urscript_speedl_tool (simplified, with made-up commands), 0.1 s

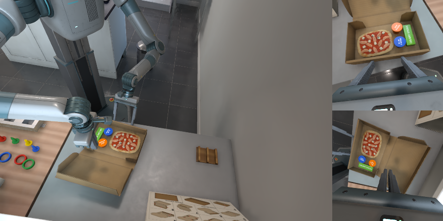R -222 731 322, 0 100 0, -1 0 -100, 6. L -145 907 567, -12 87 -48, -97 0 24, 99. Base. Camera 1757, 10 80 59, 99 -12 0

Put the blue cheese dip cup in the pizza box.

right: speedl(in_tool([-0.096, 0.148, 0.017, 0.04, 0.00, -1.50]), a=5)
right: rq_move(244)
left: speedl(in_tool([0.000, -0.001, 0.004, 0.00, 0.00, 0.00]), a=5)
left: rq_move(58)
set_base([0.000, 0.000, 0.00])
